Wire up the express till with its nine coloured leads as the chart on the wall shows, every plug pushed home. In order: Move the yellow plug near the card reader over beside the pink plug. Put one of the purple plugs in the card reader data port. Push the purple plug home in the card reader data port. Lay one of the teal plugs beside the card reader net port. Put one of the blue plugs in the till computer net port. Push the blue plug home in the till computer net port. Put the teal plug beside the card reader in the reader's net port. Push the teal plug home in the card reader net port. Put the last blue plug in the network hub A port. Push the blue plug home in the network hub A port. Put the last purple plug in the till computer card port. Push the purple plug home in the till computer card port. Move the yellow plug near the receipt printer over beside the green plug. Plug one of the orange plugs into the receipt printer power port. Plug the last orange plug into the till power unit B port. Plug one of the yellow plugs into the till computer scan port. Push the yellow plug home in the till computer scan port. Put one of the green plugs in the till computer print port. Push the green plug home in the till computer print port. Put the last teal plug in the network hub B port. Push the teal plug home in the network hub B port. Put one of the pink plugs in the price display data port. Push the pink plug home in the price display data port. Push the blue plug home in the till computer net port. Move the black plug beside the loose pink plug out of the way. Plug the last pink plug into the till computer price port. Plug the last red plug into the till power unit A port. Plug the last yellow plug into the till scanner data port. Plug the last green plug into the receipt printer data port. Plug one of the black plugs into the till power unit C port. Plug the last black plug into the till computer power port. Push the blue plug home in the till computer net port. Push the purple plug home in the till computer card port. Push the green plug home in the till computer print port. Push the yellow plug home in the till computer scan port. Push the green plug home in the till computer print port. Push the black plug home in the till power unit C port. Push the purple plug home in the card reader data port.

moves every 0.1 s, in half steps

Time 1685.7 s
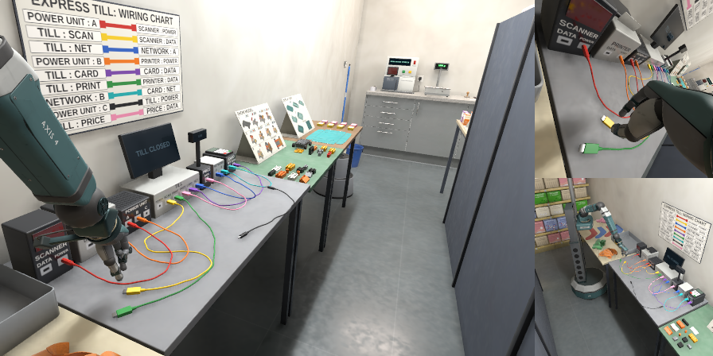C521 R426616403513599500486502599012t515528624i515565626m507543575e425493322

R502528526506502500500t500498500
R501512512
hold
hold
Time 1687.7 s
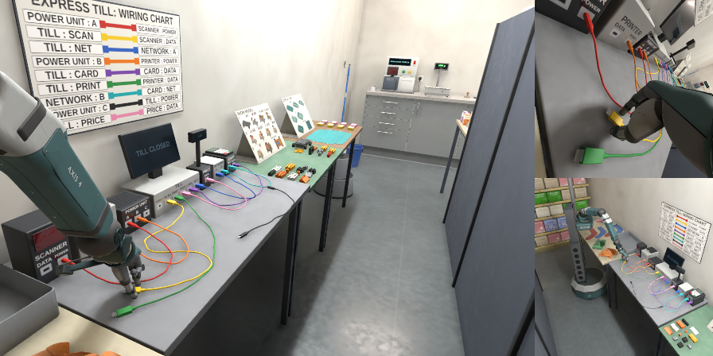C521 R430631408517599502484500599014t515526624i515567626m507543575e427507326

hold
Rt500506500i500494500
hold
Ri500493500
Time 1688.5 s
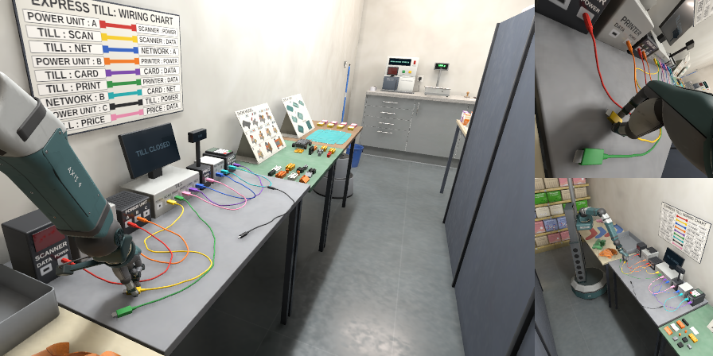C521 R430631408517599503484500599005t515532625i515560627m507543575e427507326

Rt501509497i502489496m500500497
Rt501512496i502488495
Rt501512496m500500497
Ri502488496m500500497
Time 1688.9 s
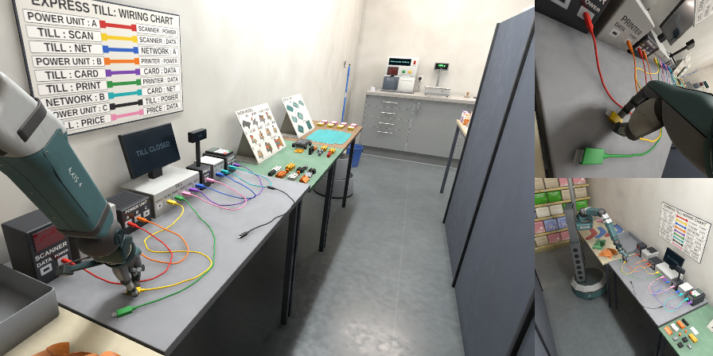C521 R430631408517599503484500599004t515532624i516559626m507543571e427507326

Rt501511497m500500497
Rm500500497
hold
Rm500500497
hold
Rm500500497
hold
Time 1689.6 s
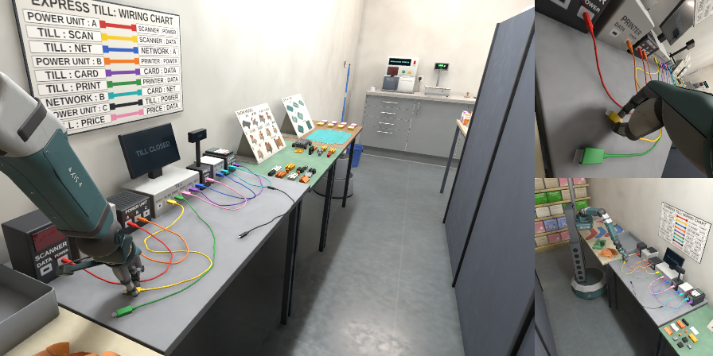C521 R430631408517599503484500599004t515532624i516559626m507544566e427507326

Rm500500497
hold
hold
Rt502511497m500501499
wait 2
R500502500499506504500
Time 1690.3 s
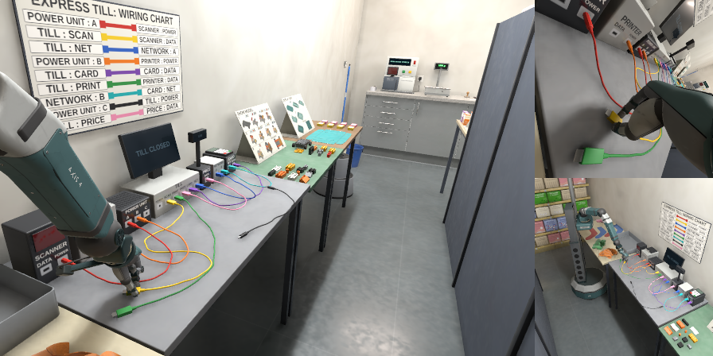C521 R430631408517599503484500599005t515532624i516559626m507544563e427507326

R500502500500512508500
R500500498499514511500
R500500498499514511500
R500500500499514511500
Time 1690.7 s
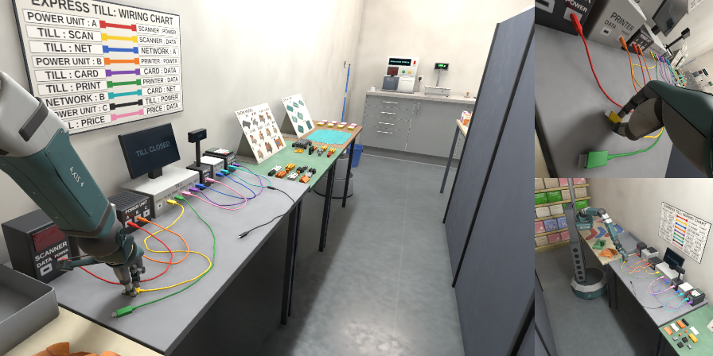C521 R430631407509600501494500600005t515532624i516559626m507545563e428507326

R500500500499514511500
R500500500500516510500t502508498i501492498
R500500500500516510500t501506499i500495499m500500501
R500500500500514510500m500500502
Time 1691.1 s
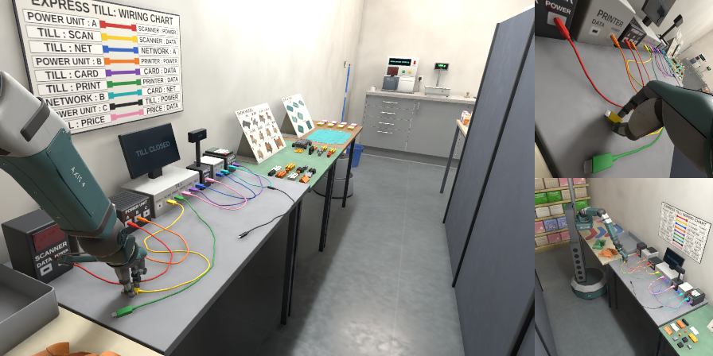C521 R430631407502600500504500600005t515532624i516559626m507545563e428507326

R500500500500514510500i500494498m500500503
R500502498500514510500i501493498
R500500498502514510500
R500500498503516512500
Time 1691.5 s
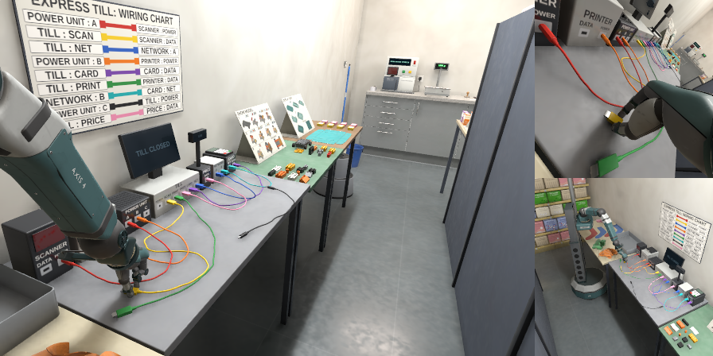C521 R429631407493600501516500599005t515532625i516560626m507544566e428507326

R500502498503516512500
R500502500502514510500m500500501
R500500500502514510500
R500500498502514510500
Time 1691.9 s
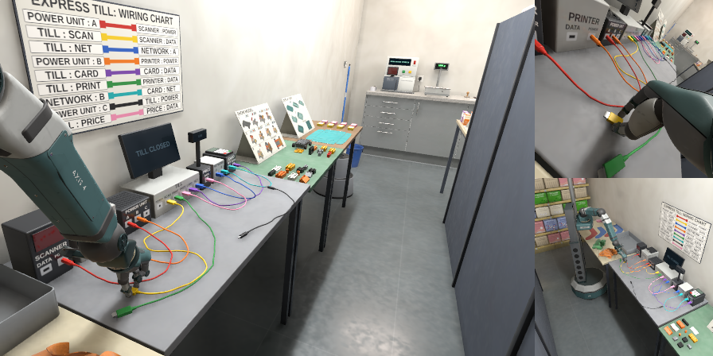C521 R429631407486599504527500596005t515532625i516560626m507544566e429507326

R501500498502514510500
R501502498502514510500t502506498
R500502498502514510500
R500502498504514509500
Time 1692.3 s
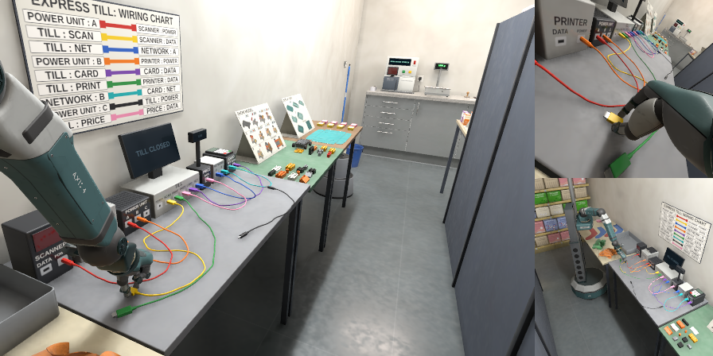C521 R429631407480598507535500594005t515532624i516560626m507544566e429507326

R500500498505514511500
R500500498505512511500
R499502496504512509500
R499502496504512509500
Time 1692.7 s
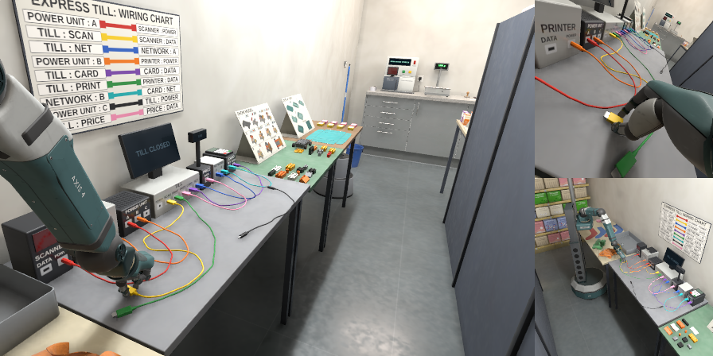C521 R429631407473595514545500589005t516532624i516560626m507544566e429507326

R500502498505512511500
R500502498507512511500
R500502498507512511500
R500502498507512511500t500507499
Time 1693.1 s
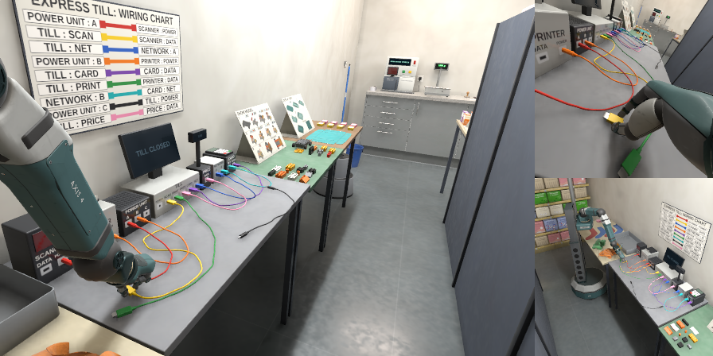C521 R428631406467592521553500585005t516532624i516560626m507544566e429507326

R500502498507512511500
R499502496506510509500t501506499
R499502496506510509500
R500502498507510511500t501507498i501491497
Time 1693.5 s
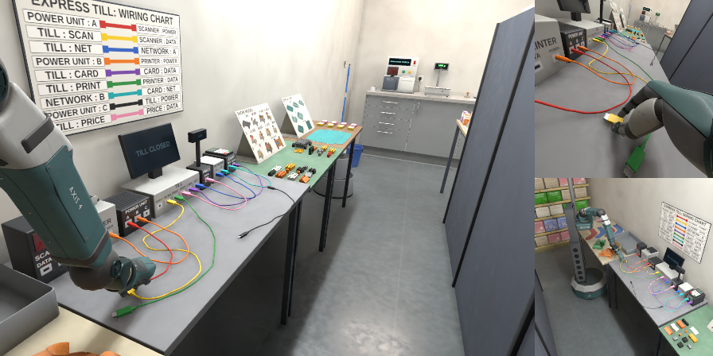C521 R428631406463588529560500580005t516532625i516560626m507544566e430508326

R500502498507510511500t501506498i501492498m500500499
R500502498507510511500i501493498
R500502498506510509500m499500500
R500502498505506505500
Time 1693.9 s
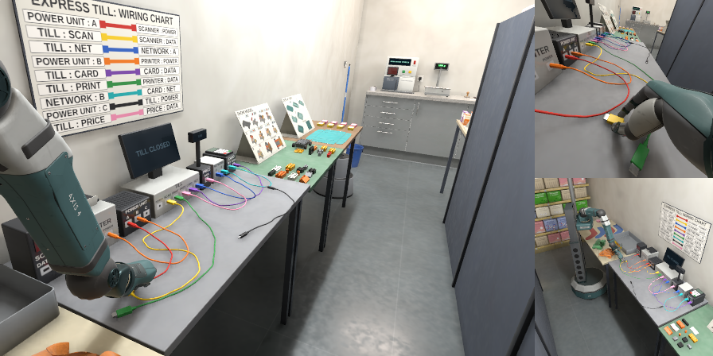C521 R428631406459584536565500576005t516532624i516560626m506544566e430509327

R500502498502502501500
Rt500508498i501492497
Rt501509498i502491497m500500499
Rt501511497i502488496m500500498
Rt502517495i503483494
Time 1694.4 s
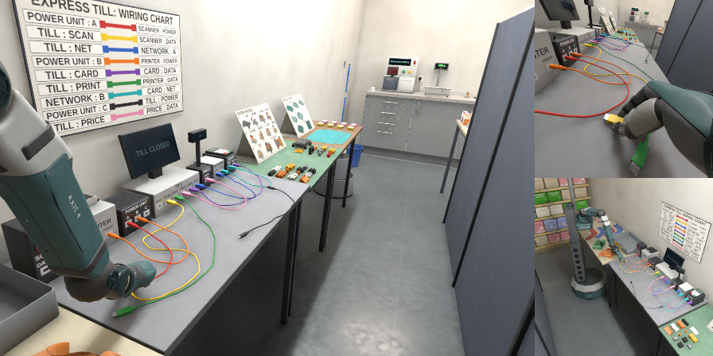C521 R428631406459584536566500575005t516533624i516560626m506545566e430509327

Rt502519494i503480493m500500498
hold
R500500502i503480492
R500494502m500500499
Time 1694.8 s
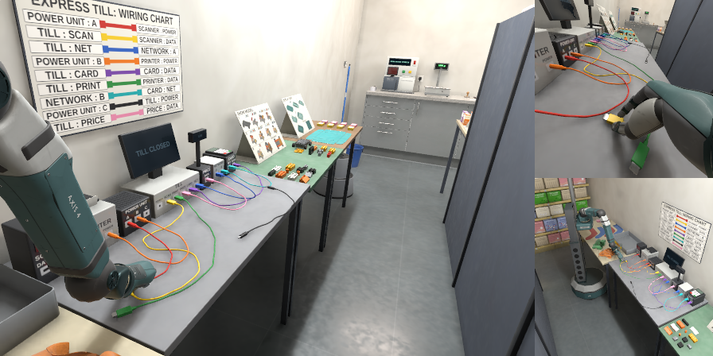C521 R428631406459584536566500575004t516533624i516559626m506545564e430509327

R498488500t501516495i502483494
R496480499t501511497i501489496
R491476496t501510497i501491497
R481478497500498500500
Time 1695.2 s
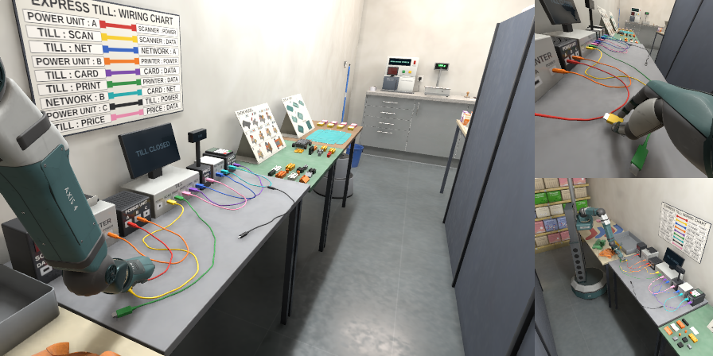C521 R427628406458583536565500576005t515532625i516559626m506545563e429506326

R471480499500494500500t501510497
R461486500498492500500
R455488501498492500500
R453490501498490499500
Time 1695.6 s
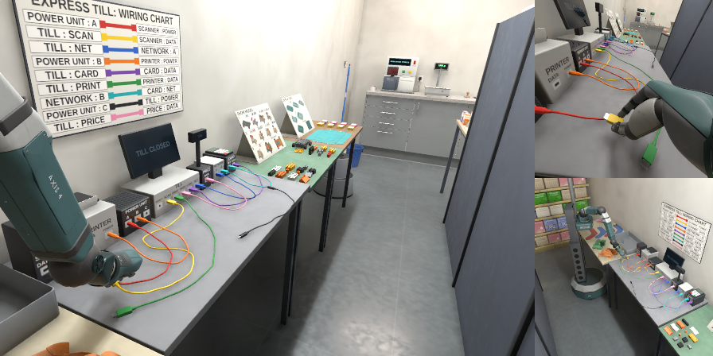C521 R420624405457584534562501578005t515532624i516559626m506545563e425502325

R455492501498490499500
R455494501500492500500
R455494501500492500500
R455496501498492500500
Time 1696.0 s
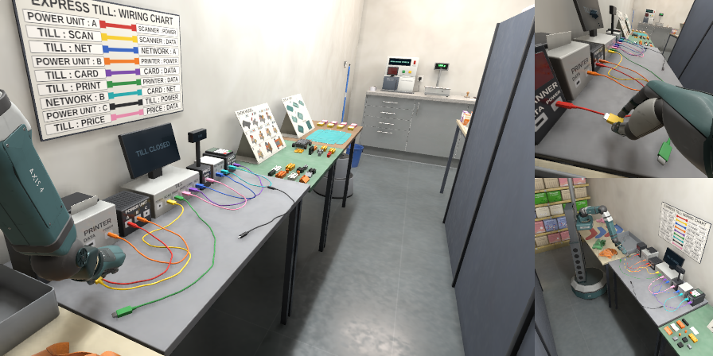C521 R410623406455584530556501583005t515532624i516559626m506545563e420501325

R457498500498492500500
R459500500500492498500
R461500500500492498500
R459500500500492500500
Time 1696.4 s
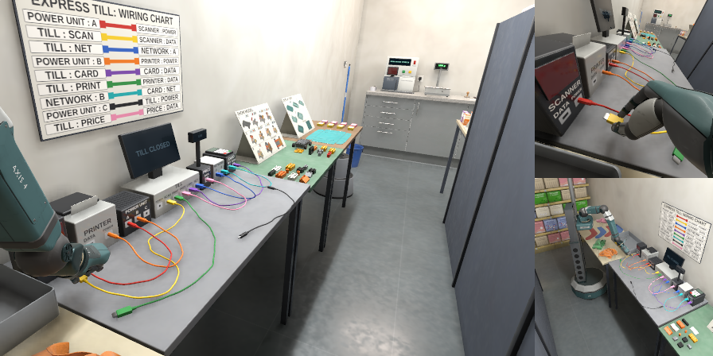C521 R402623406454585527552501585005t515532624i516559626m506545563e416501325

R459502500498492500500
R461502501498492500500
R467502500500494500500
R481500499500496500500
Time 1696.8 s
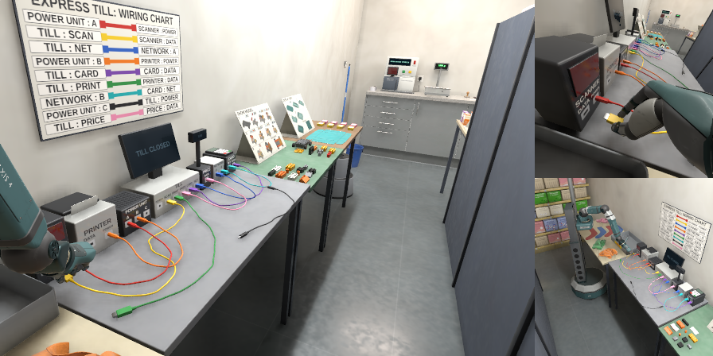C521 R393623406453585523547502588005t515532624i516559626m506545563e412502325

hold
R498500500
hold
R498500500
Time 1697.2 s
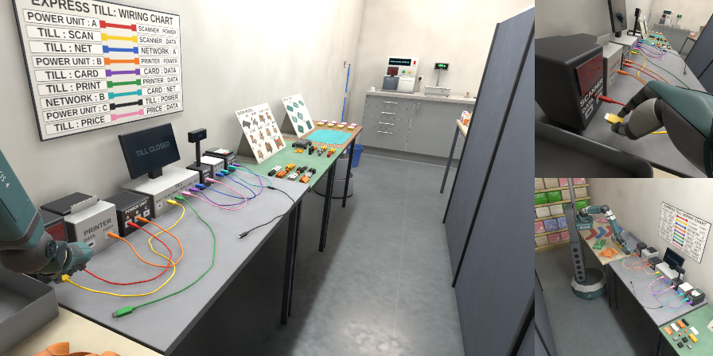C521 R392623406453585523546502589005t515532624i516559626m506545563e412502325

R493500504500498500500
R485500508498496499500
R482502509498496499500
R482502509498496499500
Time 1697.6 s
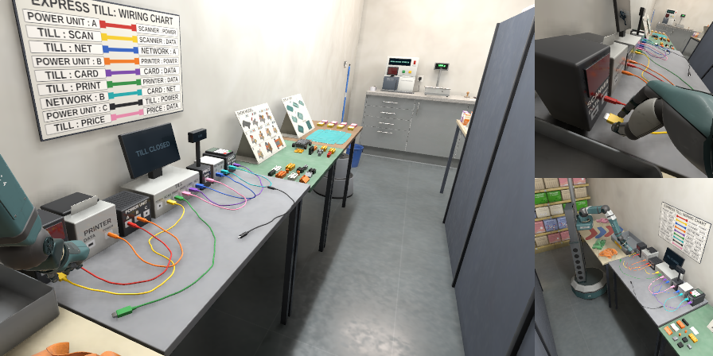C521 R389624407453586520544503590005t515532624i516559626m506545563e410503325

R482500509500496498500
R484500508500496498500
R489500505
hold
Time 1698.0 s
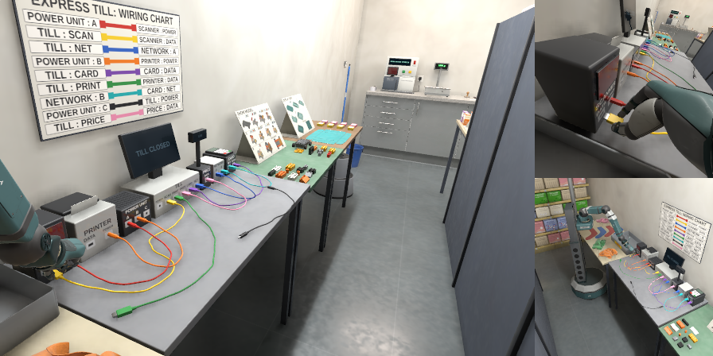C521 R386624409454587519542503591005t515532624i516559626m506545563e409505325

hold
hold
R498500500
R494500501500498498500
R494498501
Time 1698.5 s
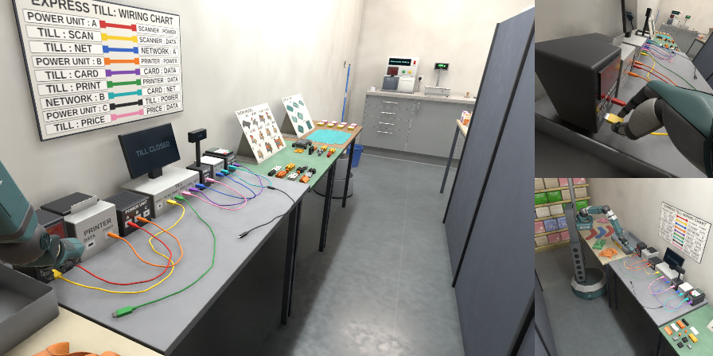C521 R385624409454587518541502591005t515532624i516559626m506545563e409505325

R495498503500500500500
hold
R496500501
R494500501
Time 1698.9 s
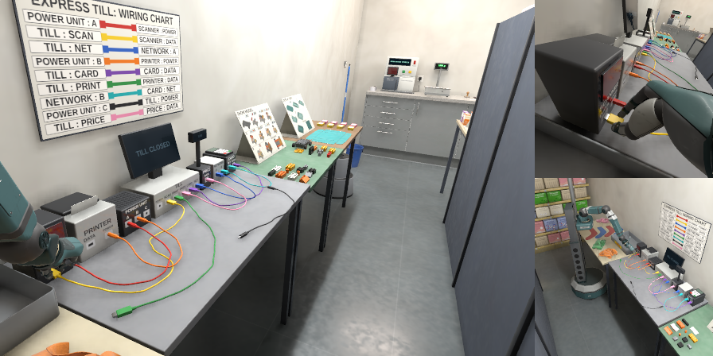C521 R385623409454587518541503591005t515532624i516559626m506545563e408505325

R494498501500500500500
R494498501t501511497i502489497
Rt501512496i502487496
R498500500500500500500t502514496i503485495
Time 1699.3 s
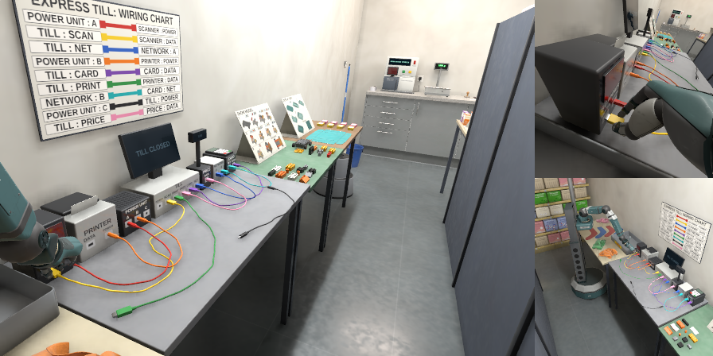C521 R384623409453587518541503591004t514533624i515560626m506545563e408505325

Rt503516495i503483494
Rt503518494i504480493
Rt503519494i503480492
R496498501
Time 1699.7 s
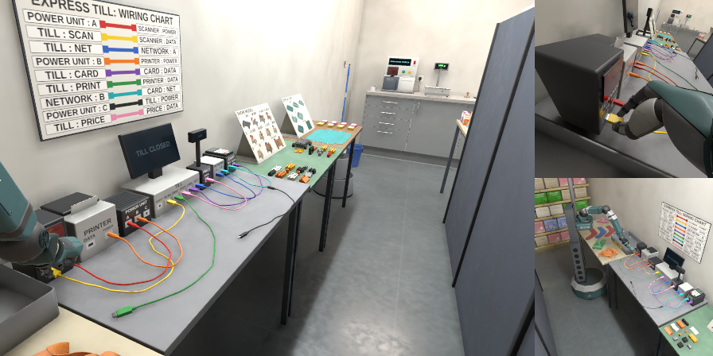C521 R384623409453587518541503591004t515534624i517560626m506545563e408505325

R494498500i502479492
R494498500
R494498501
R492498502
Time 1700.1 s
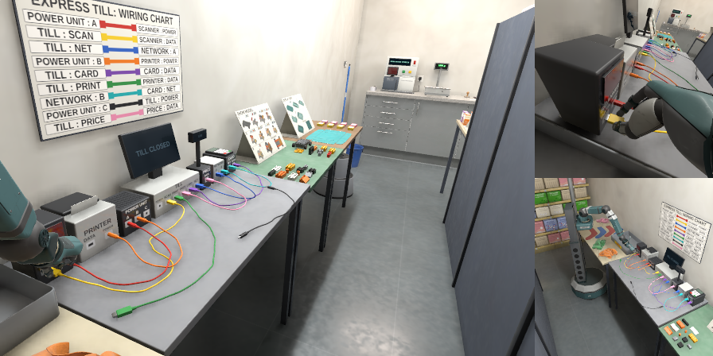C521 R384623410453587518541503591003t514535624i519560627m506545563e408505325

hold
hold
R494500500t505517494
hold
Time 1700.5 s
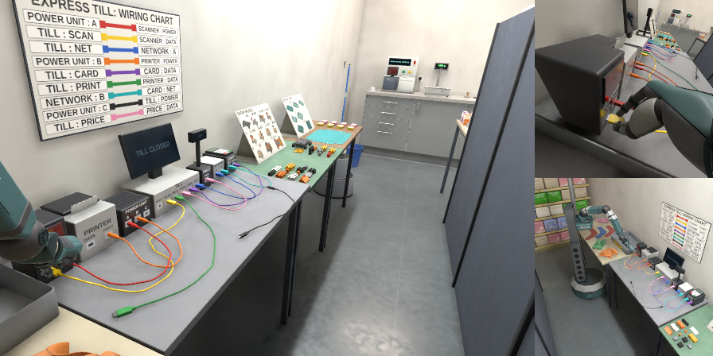C521 R384623410453587518541503591003t514535624i519560627m506545563e408505325

hold
R496500499
R498502500
R500502500
R501502498t505517493i500479491
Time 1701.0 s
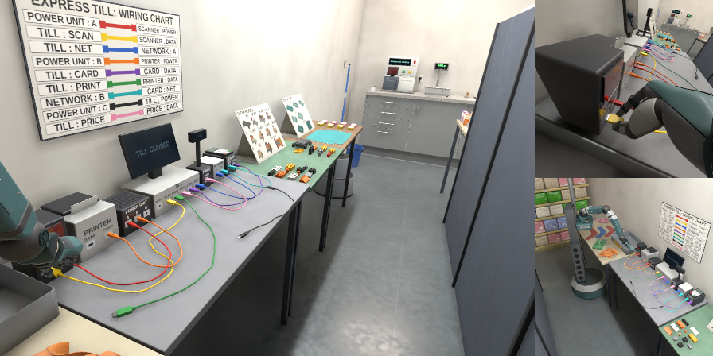C521 R384623410454587518541503591003t515534624i519560627m506545563e408505325

R505502497
R509502496t505515495i500482493
R511500495500500498500t498506499i500493498
R511500495t498504499i501495498
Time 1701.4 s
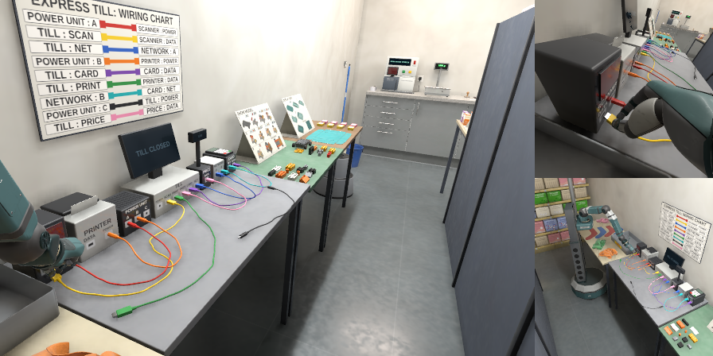C521 R386623409454587518541503591000t518538623i517553624m506545563e409504325

hold
R502500500i501495498
hold
hold
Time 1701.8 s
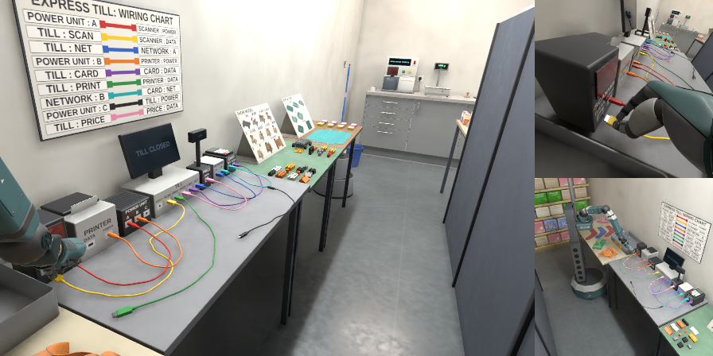C521 R387623408455587518541503591000t516537624i517553624m506545563e409504325

R511500495
R521498493501502498500
R525496492
R523498492
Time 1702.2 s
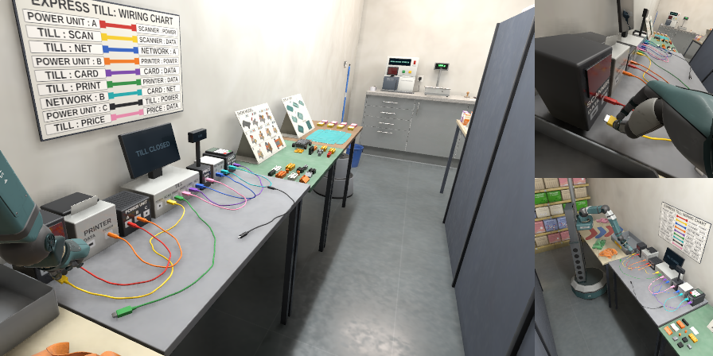C521 R390623407455587519542502591000t516537624i517552624m506545563e411503325

R523500492500502498500
R525498492499502496500
R525498492
R525498494501502498500
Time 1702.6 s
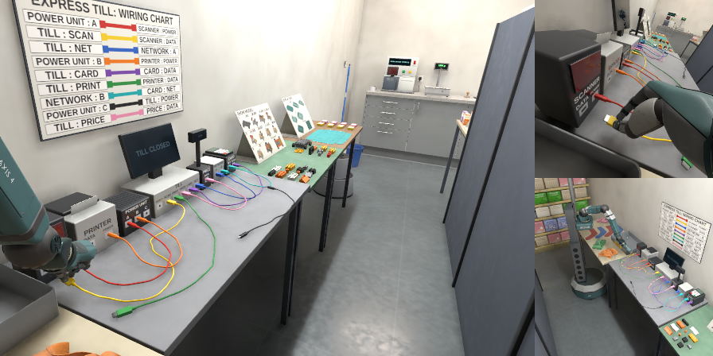C521 R395623406457588519543501590000t516537624i517552624m506545563e413501324

R526498498
R529498499500504500500
R528500505500506500500
R530500511502508501500
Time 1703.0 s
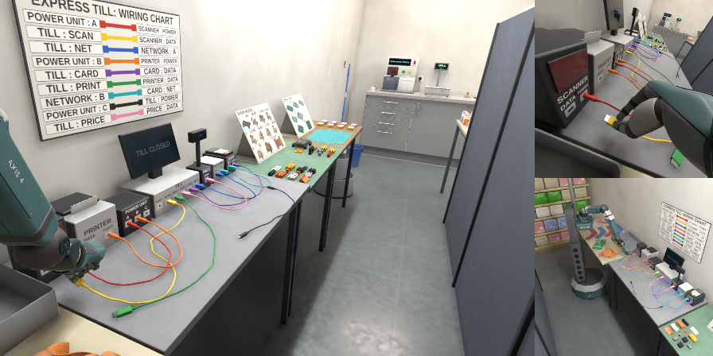C521 R401622405458588521546500589000t516537624i517552624m506545563e416501324

R528502514503508503500
R529502516503508503500
R527502518501508504500
R525502518501508504500
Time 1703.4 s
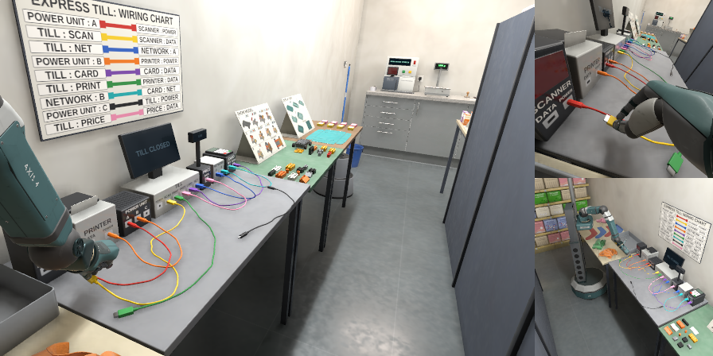C521 R407623409458587525551500586000t516537624i517552624m506545563e419503325

R523504519503508503500
R522504521502506501500
R518506522502504501500
R516506523500504502500
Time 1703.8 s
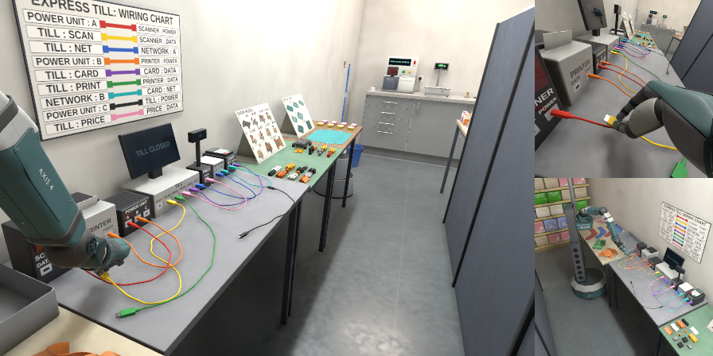C521 R411624414457586528555500584000t516537624i517552624m506545563e421506326

R514508523500504500500
R512508524
R509510520502502500500
R507510519
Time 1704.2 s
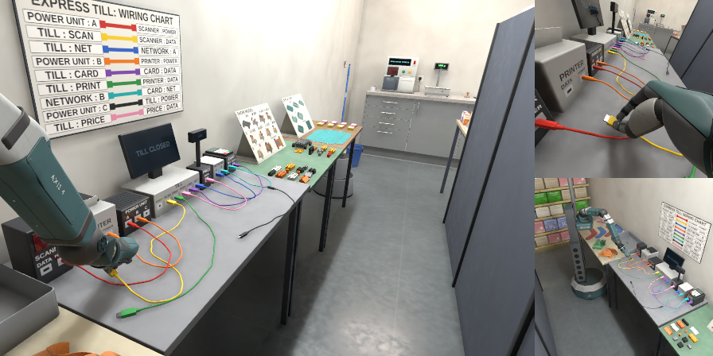C521 R414625418457586529556500583000t516537624i517552624m506545563e422510327

R504512516500502502500
R501514512
R500514508
R498514507
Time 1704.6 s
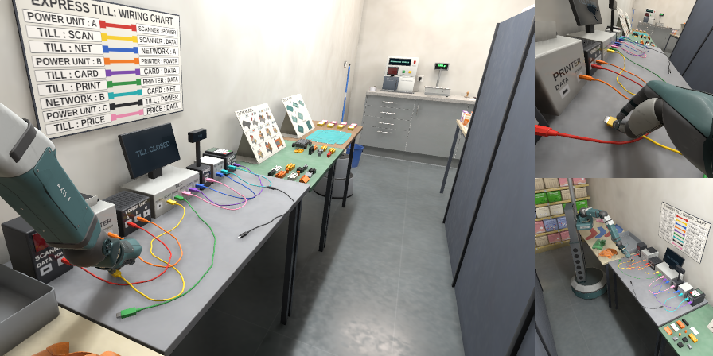C521 R414629421457585530557500582000t516537624i517552624m506545563e423515328

hold
hold
hold
hold
Rt500502499i500498499m500500501
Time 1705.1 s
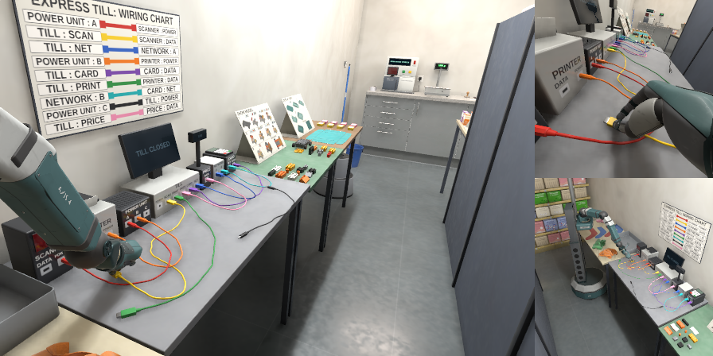C521 R414630422457585530557500582000t516537623i517552624m506545563e423516328

Rt499496500i499506500m500498504
Rt499490501i498513501m500499507
Rt499489501i498515501
Ri499511501
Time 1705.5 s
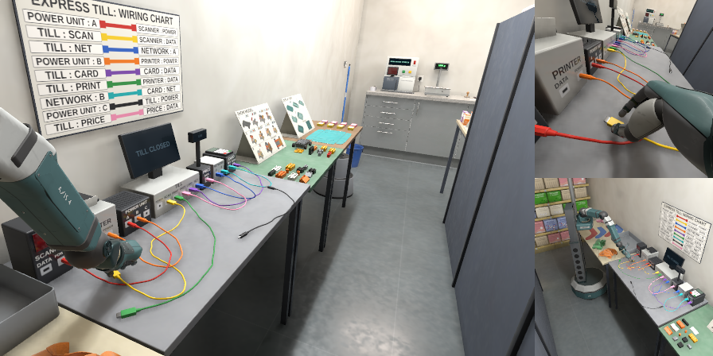C521 R414630422457585530557500582011t515528624i515565625m506543570e423516328

Rm500500502
Rm500500502
Rm500500502
Rm500500502
Rm500500502
Rm500500502
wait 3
R500498500
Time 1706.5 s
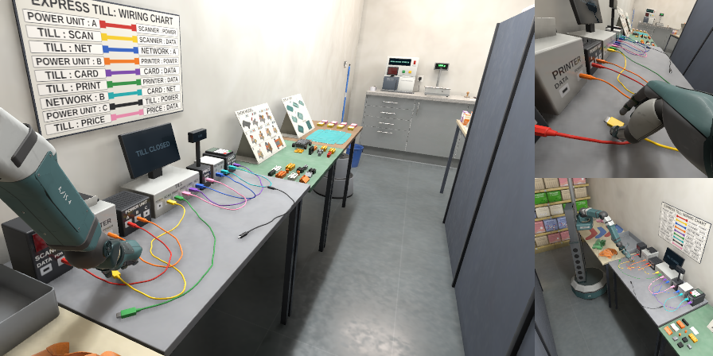C521 R414630422457585530557500582015t515526624i515568625m506543574e423516328

R500492500
R500482500
R500474500
R500466500
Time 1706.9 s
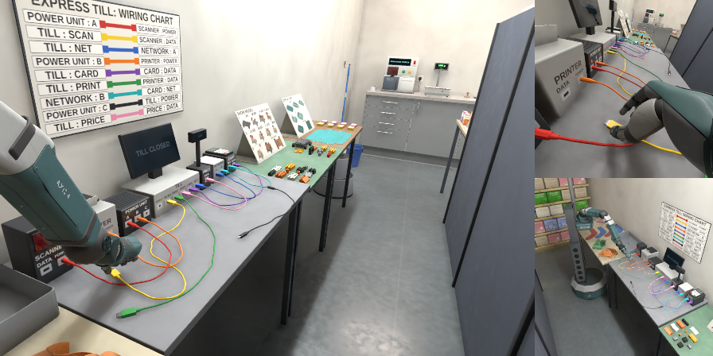C521 R414627422457585530557500582015t515526624i515568625m506543574e423513328

R501462498
R501454496
R502448491
R502448491
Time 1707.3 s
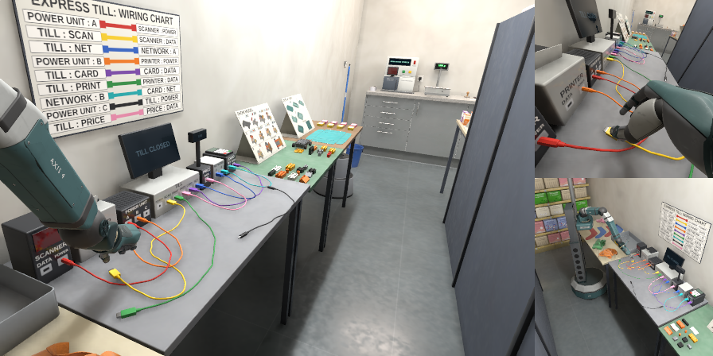C521 R414617421457585530557500582015t515526624i515568625m506543574e423504326

R502456493
R501474496
hold
hold
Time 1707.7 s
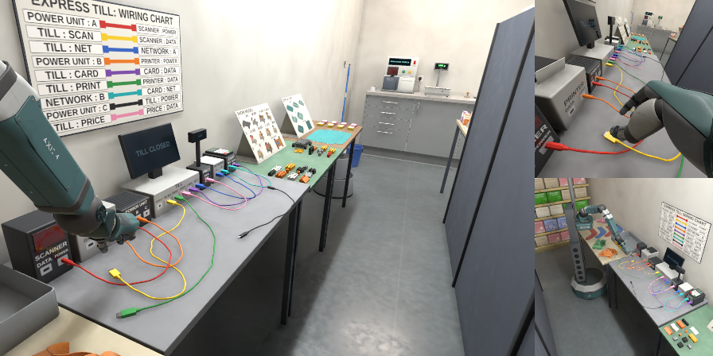C521 R415611420457585530557500582015t515526624i515568625m506543574e423498324

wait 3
Rt500494502i499507502
Rt500482502i499521502
Rt500470500i500531499
Rt501469497i501530496
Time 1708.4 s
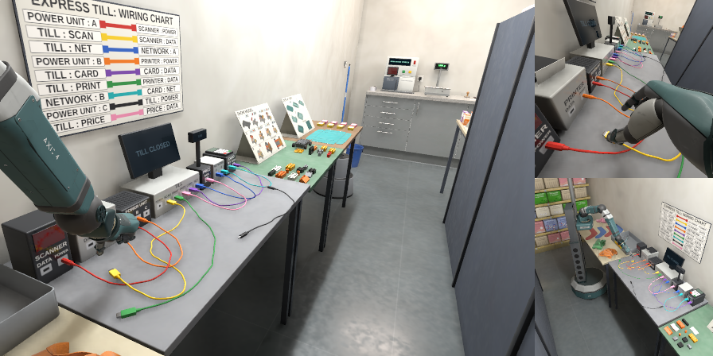C521 R415611420457585530557500582032t515515626i514581627m506543574e423498324

Rt501477497
Ri500509498
Rt500495499
hold
